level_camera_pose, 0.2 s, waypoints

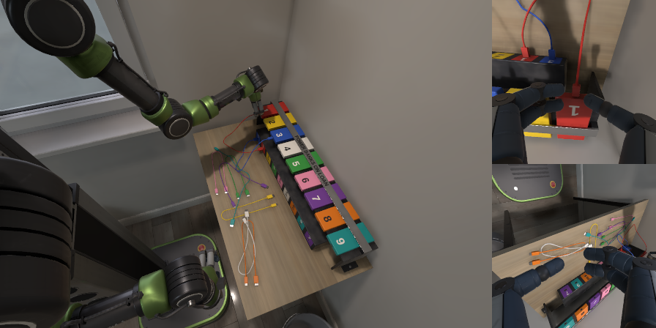R -82 737 153, 5 81 58, -28 -54 79, 25, tips 0 -21 130, 12 21 131, -12 21 131. L 55 754 835, 15 99 3, -31 2 95, 25, tips 0 22 130, 12 -20 130, -12 -20 131. Base. Camera 910, 1 82 58, 100 -1 0
R479684288505581558472446579025t500500500i500500500m500500500 L514689459515599503469502595025t500500500i500500500m500500500 B500500500

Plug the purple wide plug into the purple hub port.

R480684288505581558472445579025 L514686459506600502467501594025
